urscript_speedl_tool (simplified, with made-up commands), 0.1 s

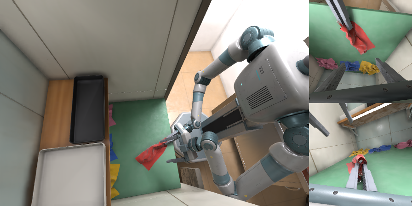R 192 1023 169, -86 0 -51, -47 37 80, 13. L 166 867 93, -64 77 -9, 33 16 -93, 100. Base. Camera 1850, 11 91 40, 99 -12 0

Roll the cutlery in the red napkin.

right: speedl(in_tool([-0.003, -0.009, 0.001, -0.01, 0.02, -0.63]), a=5)
right: rq_move(238)
left: speedl(in_tool([0.000, 0.000, 0.000, 0.00, 0.00, 0.00]), a=5)
left: rq_move(55)
set_base([0.000, 0.000, 0.00])
